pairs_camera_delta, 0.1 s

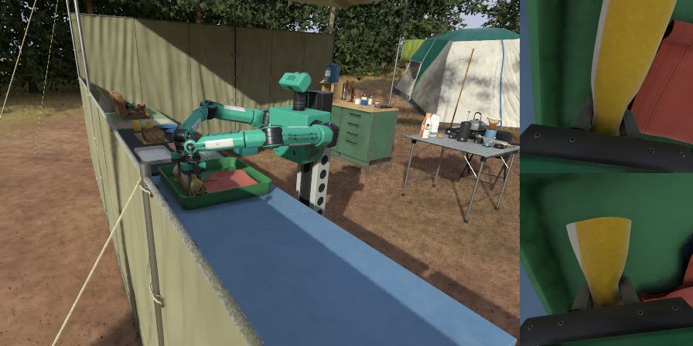R -414 1 1715, -3 94 34, 86 -15 49, 31. L -320 64 1554, -3 94 34, 86 -15 49, 32. Base. Camera 670, 3 -94 -34

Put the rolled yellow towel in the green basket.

R: position x=-9 y=+21 z=+2 rotation rx=+0.0 ry=-0.1 rz=-0.1 grip=-2 | L: position x=-8 y=+20 z=+3 rotation rx=+0.0 ry=-0.1 rz=+0.0 grip=-3 | base forward=+0 left=+0 turn_left=+0.0
